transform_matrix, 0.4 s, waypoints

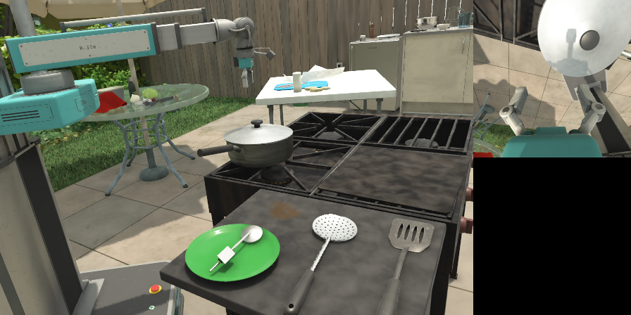R 662 166 1004, 0 0 -100, -35 -94 0, 70. Camera 541 -1125 1219, 4 94 -35, 99 -8 -11
matrix: 0.938 -0.346 0.004 0.662 -0.346 -0.938 0.003 0.166 0.003 -0.004 -1.000 1.004; gripper: 0.070

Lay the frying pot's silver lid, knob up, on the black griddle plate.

matrix: 0.877 -0.481 -0.001 0.674 -0.481 -0.877 -0.006 0.071 0.002 0.006 -1.000 0.996
